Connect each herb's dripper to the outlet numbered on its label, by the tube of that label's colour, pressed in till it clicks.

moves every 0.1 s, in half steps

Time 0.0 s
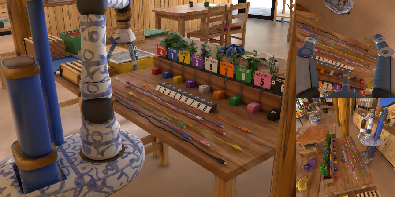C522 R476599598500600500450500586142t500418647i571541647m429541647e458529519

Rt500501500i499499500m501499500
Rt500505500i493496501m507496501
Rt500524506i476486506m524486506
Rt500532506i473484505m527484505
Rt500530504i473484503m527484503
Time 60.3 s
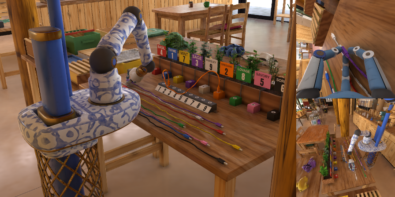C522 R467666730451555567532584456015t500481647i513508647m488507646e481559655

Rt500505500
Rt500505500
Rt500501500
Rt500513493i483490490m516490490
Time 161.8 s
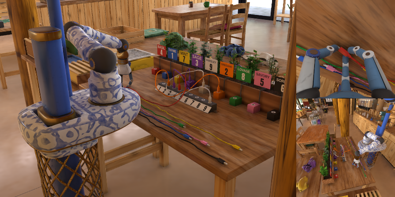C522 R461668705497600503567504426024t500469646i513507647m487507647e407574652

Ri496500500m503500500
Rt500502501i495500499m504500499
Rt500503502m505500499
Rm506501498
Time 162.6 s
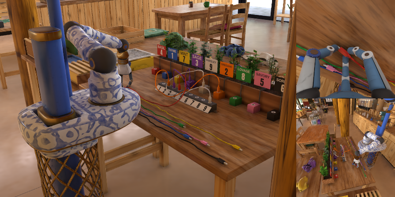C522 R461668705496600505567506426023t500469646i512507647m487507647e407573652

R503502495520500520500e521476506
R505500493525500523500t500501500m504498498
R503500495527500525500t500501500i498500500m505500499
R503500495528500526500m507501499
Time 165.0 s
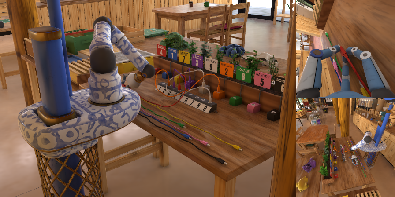C522 R462666704444554562536584460015t500476647i510505647m490506647e443571664

Rt500505500m499501499
Rt500505500
Rt500506500
Rt500507497i489494494m509495495
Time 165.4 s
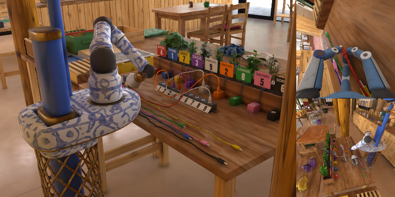C522 R462666704444554562536584460013t500481647i510506647m489507647e443571664

Rt500519489i473485479m525485481
Rt500529480i462478462m537479465
Rt500531478i462478459m538479462
R500498500i463479460
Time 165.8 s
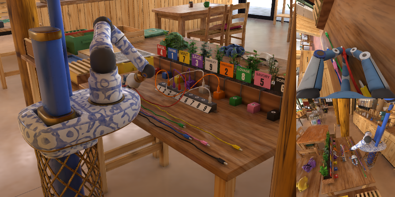C522 R462666704444554562536584460006t500484645i506503645m491505645e443571664

R500494500499500498500
R500486500496500495500t500529480
R500476500491500492500i463479460e471474488
R500468500485500486500
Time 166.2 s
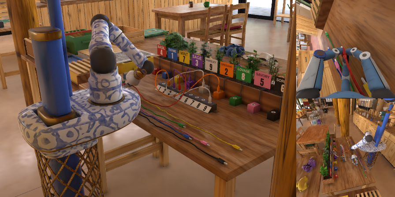C522 R462662704446559560540580456006t500484645i506504645m491505645e440568662

R498462501482500482500
R498456501477500480500
R498454501479500481500
R500458503484500485500e458462470
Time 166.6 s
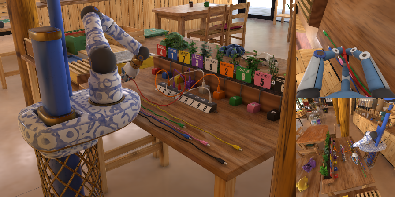C522 R462655704454573551549568446006t500484645i506504645m491505645e431556656

R498474501489500491500
hold
hold
Ri462480460m537480463
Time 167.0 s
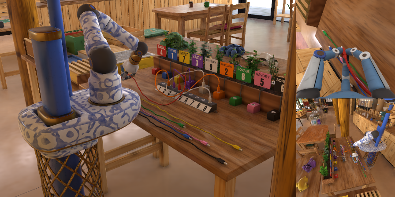C522 R462652704457577547551564443006t500484645i506504645m491505645e427554654

R501496502500498500500
R504484505497494497500
R506466510495488494500
R509448516491480489500
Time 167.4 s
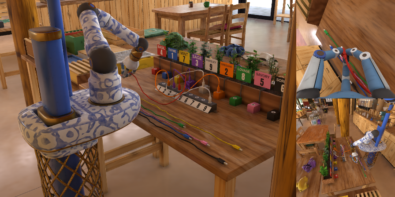C522 R463647705457580542557561444006t500484645i506504645m492506645e427552653

R513436521490476488500e501484492
R515428527488472486500e502490496
R518426527487470485500e507494499
R523430527487468482500t500527482i464481463m535480466
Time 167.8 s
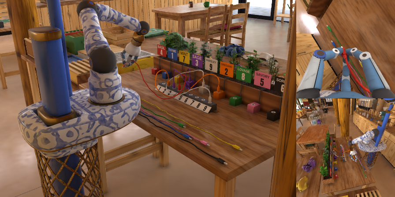C522 R467632710459587526574549453006t500484645i506504645m492506645e428550651

R531440526489468481500
R538452526492468481500t500529480i462480460m537479463
R542464524492468481500
R546472523493468482500
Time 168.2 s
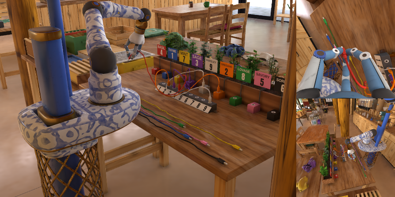C522 R475623715468594510589534469006t500484645i506504645m492506645e434551654

R551478522494468481500e538526523
R554482523496468480500e537528521
R555486524497468479500t500525484i471481471m530480472e540526519
R556488523499468480500t500524485i472482473m529481474e543522516
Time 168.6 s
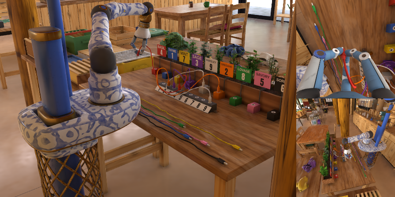C522 R487619719481598501598519491004t500484645i503504644m493506644e443556658

R555488521499468480500t500523486i473483475m527482476e537522513
R555486521500468479500t500522487i474483476m527483477
R555488521503468479500i475484477m526483478
R557486520505468478500
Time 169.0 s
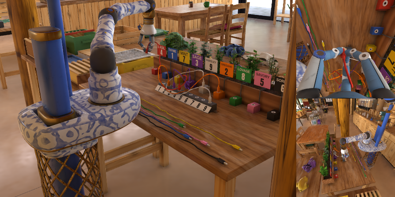C522 R498617723494600498599506511004t500483645i503503644m493506644e451560661

R557486520505468478500
R555486521506468479500
R558488521507468481500
R557488520507468481500t500523486i473483475m528482476
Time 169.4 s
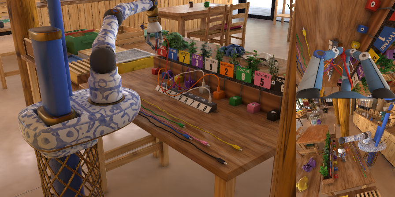C522 R510615727509600502593491534004t500483645i503503644m493506644e457562661

R555486518509468479500t500522487i475484477m526483478
R550488518508472482500t500523486i473483475m528482476e504504499
R544488515508476485500t500526483i470481470m531481471
R535492513508480488500t500526484i471482471m530481472
